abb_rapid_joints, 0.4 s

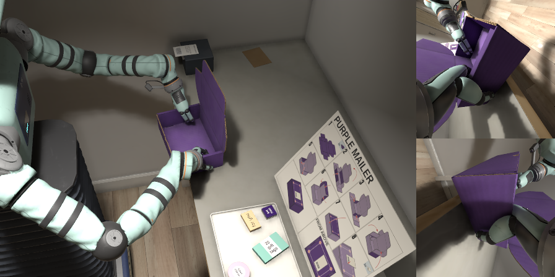R joints 47 36 -50 87 67 -44 -44, 569 -70 870, 64 0 -77, -1 100 -1, 7, tips 13 29 104, 17 49 104, 4 49 105. L joints 36 30 -24 90 78 -81 -31, 538 147 870, 32 10 -94, -21 98 3, 5, tips 13 -32 103, 17 -49 103, 4 -50 105. Torso joints 284. Base. Camera 392 -895 1956, 13 65 -75, 98 -21 0
T_ROB_R: MoveAbsJ [47.1,36.5,-50.2,87.5,67.2,-43.9,-44.3], vmax, fine, tool0;
T_ROB_R: g_MoveTo 7.0;
T_ROB_R: Set_thumb [13.2,29.4,103.7];
T_ROB_R: Set_index [17.5,49.1,104.2];
T_ROB_R: Set_middle [3.9,48.9,105.0];
T_ROB_L: MoveAbsJ [35.9,30.4,-23.7,90.3,78.3,-80.7,-30.7], vmax, fine, tool0;
T_ROB_L: g_MoveTo 5.0;
T_ROB_L: Set_thumb [12.9,-32.0,103.2];
T_ROB_L: Set_index [17.3,-49.4,103.5];
T_ROB_L: Set_middle [4.1,-49.7,104.5];
Set_torso [283.7];
Set_base [0.0,0.0,0.0];

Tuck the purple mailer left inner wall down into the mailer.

T_ROB_R: MoveAbsJ [45.9,35.8,-50.1,86.8,64.6,-41.4,-45.9], vmax, fine, tool0;
T_ROB_R: g_MoveTo 0.0;
T_ROB_R: Set_thumb [13.9,36.5,101.2];
T_ROB_R: Set_index [17.4,48.9,104.1];
T_ROB_R: Set_middle [3.9,46.4,104.2];
T_ROB_L: MoveAbsJ [27.0,28.1,-22.6,98.7,58.8,-66.3,-40.9], vmax, fine, tool0;
T_ROB_L: g_MoveTo 0.0;
T_ROB_L: Set_thumb [13.9,-38.2,101.3];
T_ROB_L: Set_index [17.2,-50.8,103.4];
T_ROB_L: Set_middle [4.1,-43.7,101.5];
Set_base [-0.1,0.0,0.0];
